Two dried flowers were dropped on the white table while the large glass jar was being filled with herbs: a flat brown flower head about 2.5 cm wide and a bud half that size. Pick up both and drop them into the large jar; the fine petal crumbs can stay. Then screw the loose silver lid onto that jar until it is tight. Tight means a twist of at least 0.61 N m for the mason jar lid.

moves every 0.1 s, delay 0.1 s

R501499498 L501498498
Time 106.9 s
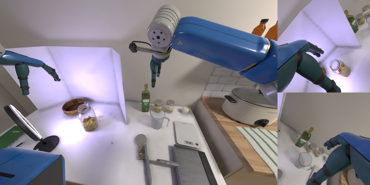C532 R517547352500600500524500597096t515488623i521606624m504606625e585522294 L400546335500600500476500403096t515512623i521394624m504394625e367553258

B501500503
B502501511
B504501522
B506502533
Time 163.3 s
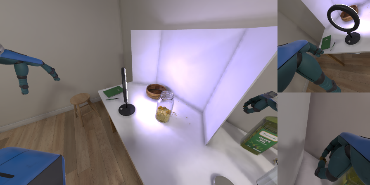C532 R631580340475588541569487571005t517528606i519554608m507544567e630523222 L399545335500600500476500403096t515512623i521394624m504394625e367553259

R467481458494490503500i501497498
R465483458495488503500
R464485458495487503500
R463487458496486502500e495523471
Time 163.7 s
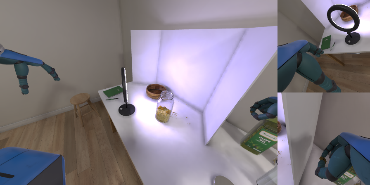C532 R618573324467589530560496580005t517529607i519554608m507544567e630531206 L399545335500600500476500403096t515512623i521394624m504394625e367553259

R464489458496485501500e494523474
R465491459496484500500e494523476
R467493461496484500500e494521479
R470493465497486500500
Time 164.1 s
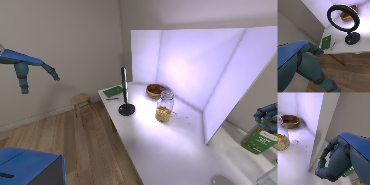C532 R603569307461590518544501590004t517529607i519554608m507544566e628540195 L399544335500600500476500403096t515512623i521394624m504394625e367553259

R476494471498488500500
R486496482499492500500
hold
Rt501501499i500498499
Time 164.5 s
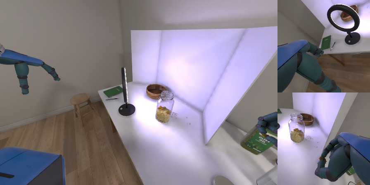C532 R594567295459591509528503596004t517529607i519554608m507544566e626546189 L400545335500600500476500403096t515512623i521394624m504394625e367553259

R501499500m499500501
R500499499
hold
R497498502
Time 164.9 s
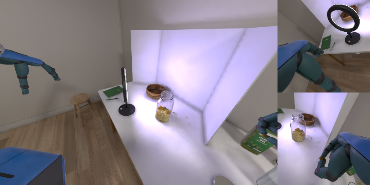C532 R593567295459591509528503596005t518529607i519554608m506544567e626546189 L399545335500600500476500403096t515512623i521394624m504394625e367553259

R489496509499500499500
R479494518499500497500
R471492525499501495500
R466490530499501495500
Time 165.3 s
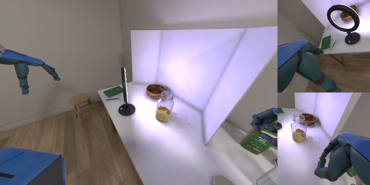C532 R589566298460592508528504596005t518529607i519554608m506544567e627541194 L399545335500600500476500403096t515512623i521394624m504394625e367553259

R462489533499501494500
R459488536499500494500
R457488537499500494500e490448563
R457490538499500494500
